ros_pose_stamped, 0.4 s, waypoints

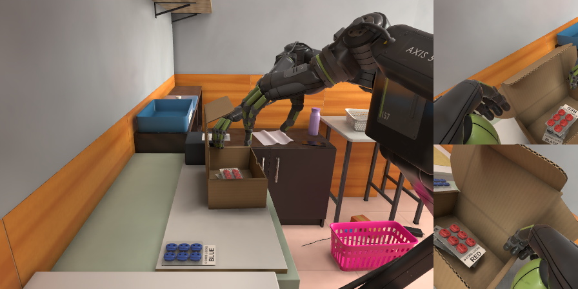R 489 -116 92, 13 27 -95, 89 39 24, 71, tips 15 4 124, 21 89 125, 4 90 125, -13 90 122, -28 91 109. L 437 119 229, 17 -32 -93, -96 16 -23, 50, tips 15 -14 124, 21 -79 125, 4 -80 125, -13 -80 122, -28 -81 109. Base. Camera 548 682 384, -1 -94 -34, -100 1 1
right_pose: {position: {x: 0.4887, y: -0.1161, z: 0.0916}, orientation: {x: -0.529, y: -0.835, z: -0.152, w: 0.017}}
right_gripper: {position: 0.0705}
right_thumb: {thumb_x: 0.0148, thumb_y: 0.0040, thumb_z: 0.1244}
right_index: {index_x: 0.0206, index_y: 0.0892, index_z: 0.1250}
right_middle: {middle_x: 0.0039, middle_y: 0.0897, middle_z: 0.1252}
right_ring: {ring_x: -0.0127, ring_y: 0.0897, ring_z: 0.1216}
right_little: {little_x: -0.0275, little_y: 0.0912, little_z: 0.1085}
left_pose: {position: {x: 0.4369, y: 0.1190, z: 0.2294}, orientation: {x: 0.622, y: -0.761, z: 0.179, w: 0.037}}
left_gripper: {position: 0.0503}
left_thumb: {thumb_x: 0.0151, thumb_y: -0.0142, thumb_z: 0.1243}
left_index: {index_x: 0.0210, index_y: -0.0791, index_z: 0.1254}
left_middle: {middle_x: 0.0041, middle_y: -0.0799, middle_z: 0.1250}
left_ring: {ring_x: -0.0127, ring_y: -0.0799, ring_z: 0.1216}
left_little: {little_x: -0.0278, little_y: -0.0813, little_z: 0.1091}
base: {forward: 0.0000, left: 0.0000, turn_left: 0.000}

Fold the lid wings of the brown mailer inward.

right_pose: {position: {x: 0.4875, y: -0.1161, z: 0.0852}, orientation: {x: -0.530, y: -0.835, z: -0.145, w: 0.027}}
right_gripper: {position: 0.0702}
right_thumb: {thumb_x: 0.0151, thumb_y: 0.0047, thumb_z: 0.1242}
right_index: {index_x: 0.0205, index_y: 0.0894, index_z: 0.1250}
right_middle: {middle_x: 0.0038, middle_y: 0.0897, middle_z: 0.1252}
right_ring: {ring_x: -0.0133, ring_y: 0.0872, ring_z: 0.1224}
right_little: {little_x: -0.0275, little_y: 0.0913, little_z: 0.1088}
left_pose: {position: {x: 0.4931, y: 0.1709, z: 0.2131}, orientation: {x: 0.636, y: -0.716, z: 0.250, w: 0.141}}
left_thumb: {thumb_x: 0.0152, thumb_y: -0.0139, thumb_z: 0.1243}
left_index: {index_x: 0.0206, index_y: -0.0788, index_z: 0.1256}
left_ring: {ring_x: -0.0127, ring_y: -0.0805, ring_z: 0.1216}
left_little: {little_x: -0.0278, little_y: -0.0815, little_z: 0.1091}
base: {forward: 0.0000, left: -0.0001, turn_left: 0.000}
